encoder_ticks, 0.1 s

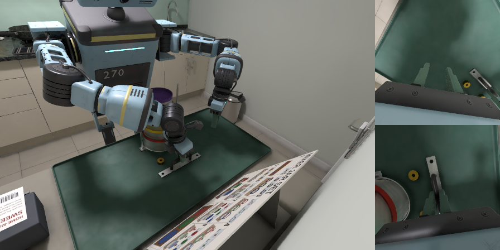R joints 112 8 -108 66 -73 63 -38, 572 8 47, -1 24 -97, 100 2 0, 11. L joints 112 44 -95 98 90 -86 -96, 514 234 95, 0 0 -100, 51 -86 0, 40. Torso joints 451. Base. Camera 953 -313 572, -60 53 -59, 61 79 9
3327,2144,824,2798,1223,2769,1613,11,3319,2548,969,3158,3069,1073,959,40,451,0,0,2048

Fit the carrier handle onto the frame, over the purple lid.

3361,2154,841,2816,1236,2799,1624,0,3319,2549,969,3159,3069,1073,960,40,451,0,0,2048
